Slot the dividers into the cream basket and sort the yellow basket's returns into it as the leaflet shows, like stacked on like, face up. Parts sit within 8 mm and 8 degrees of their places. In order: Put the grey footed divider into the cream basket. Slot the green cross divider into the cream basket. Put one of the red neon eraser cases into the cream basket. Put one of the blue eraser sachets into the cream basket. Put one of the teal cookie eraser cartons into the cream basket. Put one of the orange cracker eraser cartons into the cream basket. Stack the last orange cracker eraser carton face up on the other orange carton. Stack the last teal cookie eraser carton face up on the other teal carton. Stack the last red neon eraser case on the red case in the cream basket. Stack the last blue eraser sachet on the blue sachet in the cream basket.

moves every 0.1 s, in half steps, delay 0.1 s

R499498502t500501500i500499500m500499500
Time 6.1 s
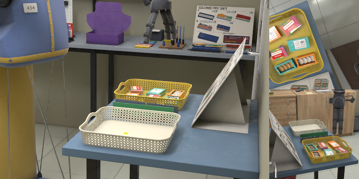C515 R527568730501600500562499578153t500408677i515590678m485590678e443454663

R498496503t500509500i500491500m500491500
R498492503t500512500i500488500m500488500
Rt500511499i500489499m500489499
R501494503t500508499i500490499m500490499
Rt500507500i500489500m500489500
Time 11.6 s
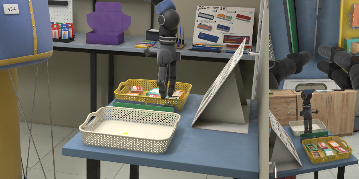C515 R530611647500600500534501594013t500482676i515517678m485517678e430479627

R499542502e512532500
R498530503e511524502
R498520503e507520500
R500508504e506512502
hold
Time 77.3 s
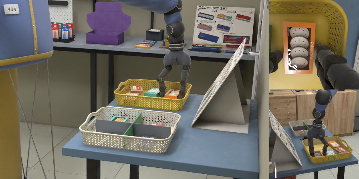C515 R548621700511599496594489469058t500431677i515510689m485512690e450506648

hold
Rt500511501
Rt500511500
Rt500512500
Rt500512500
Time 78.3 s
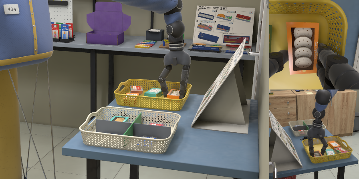C515 R548621700511599496594489469047t500444678i515514690m485514690e450506648

R499478502
R500456500
R498426496e493456500
R490410489e483444489
R477412459e468448460
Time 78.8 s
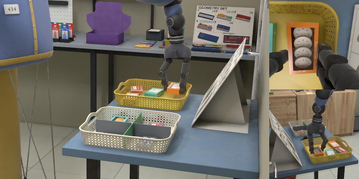C515 R547608699511599496594488469047t500444678i515513690m485514690e448497647

R460436426500498500500e454462432
R446466399e442476413
R441486388500498500500e435482408
R437498383e430466417
R437498383500500500500e428468420
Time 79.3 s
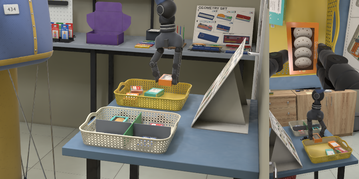C515 R534600674512599496595487470047t500444678i515513690m485514690e432487626

R437496388e426484419
R438498386500498500500e425494421
R437498383498498499500e423498424
R438496386e422502428
R437498388500498500500e422504433
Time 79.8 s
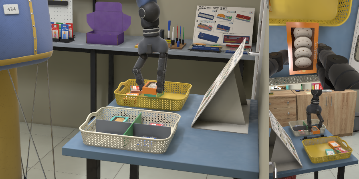C515 R518599643514599496595485471047t500444678i515513690m485514690e411484605

R438498386500498500500e420500439
R440498387e420502443
R440498387498500499500e420506446
R438496386e418506450
R438496386498498499500e419512452
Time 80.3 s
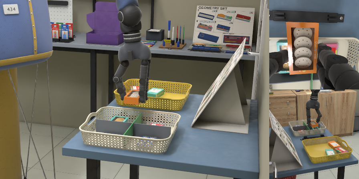C515 R502599613515599496595484472047t500444678i515513690m485514690e388483590

R438498386e419526452
R439500389e425526458
R442504394e429518466
R449510405498500499500e441514474
R466520435e460518481
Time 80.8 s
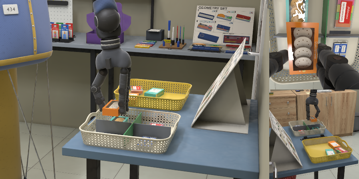C515 R487601584516599496595483473047t500444678i515513690m485514690e368488580

R480526465e483520489
R492520487
hold
hold
hold
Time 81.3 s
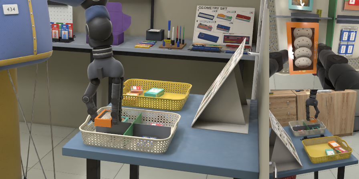C515 R484605578516599495595483473047t500444678i515513690m485514690e366490578

hold
hold
R501496506500498500500
hold
hold
hold
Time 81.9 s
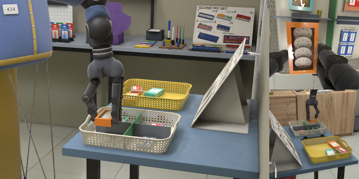C515 R484605579516599495595483474047t500444678i515513690m485514690e366490578

R502508497500502500500
R504524491499504502500
R503544492
R501554498
R498548499500500500500e511528498
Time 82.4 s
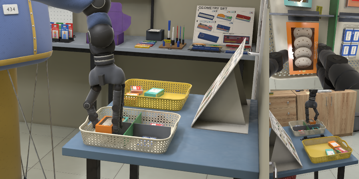C515 R485614577515599495595484473047t500444678i515513690m485514690e369495578

R497534501
R498522503
R500516504
R501508503
hold
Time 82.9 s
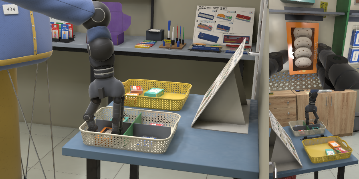C515 R485620577515599495595484473047t500444678i515513690m485514690e370498578

R498498503
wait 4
R499498502
hold
hold
Rt500505500i500499500m500497499
hold
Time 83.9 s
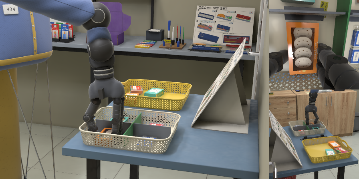C515 R485621577515599495595484473047t500444678i515513690m485514690e370498578

hold
Rt500498500
hold
Rm500499500
Rt500502500
hold
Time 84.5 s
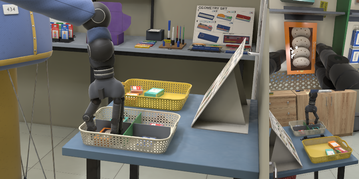C515 R485621577515599495595484473050t500439678i515513690m485511689e370498578

Rm500501500
Rm500497499
Rt500501500
Rm500499500
Rm500501500
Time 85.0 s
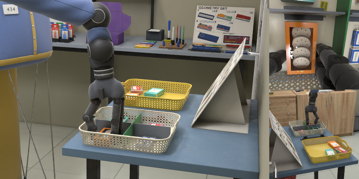C515 R485621577515599495595484473050t500439678i515513690m485509689e370498578

hold
Rm500501500
Rt500501500
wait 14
R500496504m500498500
hold
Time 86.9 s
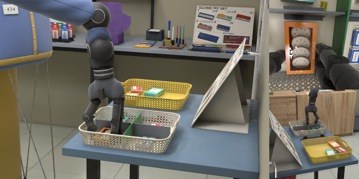C515 R485621577515599495595484473050t500438678i515513690m485509689e370498578

hold
R499496502
hold
hold
Rt500495499m500499500
Rt500494499m500499500
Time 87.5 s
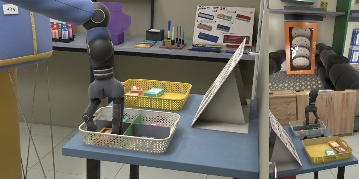C515 R485621577515599495595484473051t500438678i515513690m485510689e369498578

Rm500499500
hold
hold
Rt500500501m500501500
hold
hold
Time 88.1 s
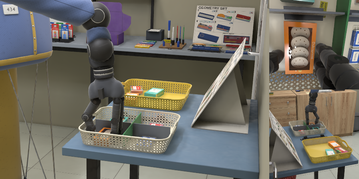C515 R485620577515599495595484473055t500433677i515513690m485508689e369498578

Rt500498500
hold
hold
R501476503t500498500
R502452504
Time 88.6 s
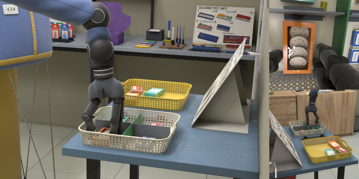C515 R485619577515599495595484473056t500431677i515513690m485506688e369497578

R504420505t500498500e502464508
R505408508500502500500t500497500e501456510
R507438514502504501500
R510482521t500498499
R507506514501502503500
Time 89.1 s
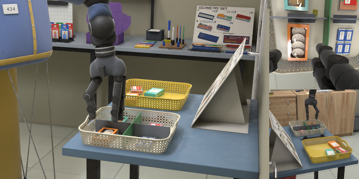C515 R486605579515599496594484471059t500427677i515513690m485505688e369490579

hold
R500498504
hold
R500496504
hold
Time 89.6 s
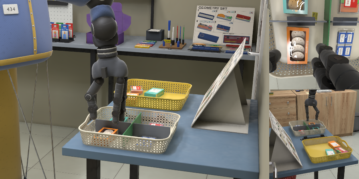C515 R487605580514599495594485471060t500427677i515513690m485505688e370490579

hold
hold
R501496503
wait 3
R498510503
R498526503498502499500
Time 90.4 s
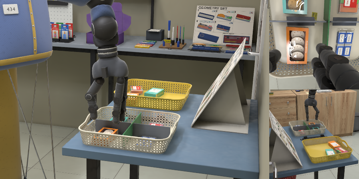C515 R487607580514599495594485470060t500427677i515513690m485505688e370490579

R496544502
R499550502e508532495
R498544503e505528496
R500532504e508524498
R498520503e504518498
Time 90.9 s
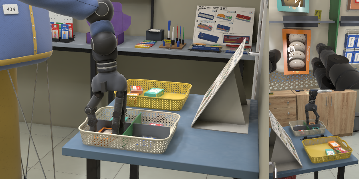C515 R486618580514599495594485470060t500427677i515513690m485505688e371497578

R501514503e506516499
R501508503e501512498
Re503508499
hold
hold
